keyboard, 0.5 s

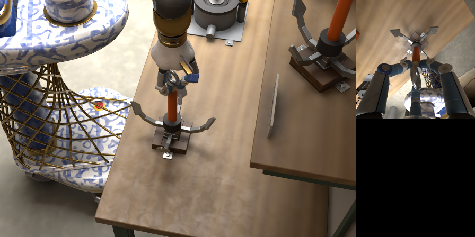R -10 905 745, 0 100 1, -100 0 4, 19, tips 0 -16 146, 16 9 146, -15 10 146. Base. Camera 1127, 0 81 58, 100 0 0

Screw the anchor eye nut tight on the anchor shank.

> f1 e16 z4 thumb 0 -18 8 index 23 12 13 middle -22 15 13
